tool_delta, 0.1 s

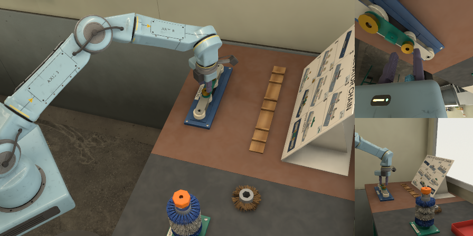R 4 968 967, 0 100 0, 53 0 -85, 34. Base. Camera 1056, -8 75 66, 99 10 0

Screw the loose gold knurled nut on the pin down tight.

R507499500500500448500 B500500500
